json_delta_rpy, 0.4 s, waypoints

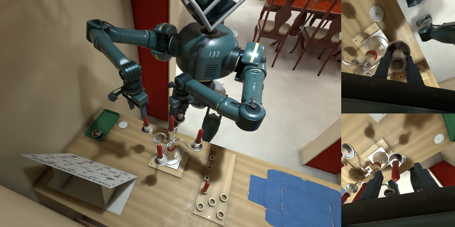R 427 -160 361, 0 0 -100, -31 -95 0, 66. L 272 -18 248, 4 0 -100, -76 65 -3, 30. Base. Camera 840 176 961, -59 -26 -77, -41 91 1

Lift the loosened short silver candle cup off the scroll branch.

{"right": {"position": {"x": -0.8, "y": 0.4, "z": 0.1}}, "left": {"position": {"x": 15.1, "y": 49.9, "z": 56.4}, "rotation": {"roll": 0.1, "pitch": 0.8, "yaw": -0.1}, "grip": 0.19}, "base": {"forward": 0.1, "left": -0.1, "turn_left": 0.0}}
